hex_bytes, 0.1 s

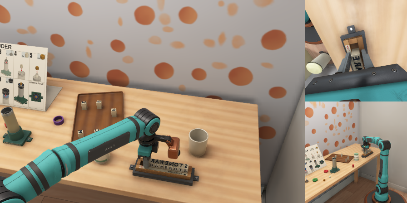R -32 1055 855, 0 100 -1, 22 1 98, 33. Camera 1118, -1 65 76, 100 1 0

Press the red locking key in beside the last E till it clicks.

8487F9717800800800B26
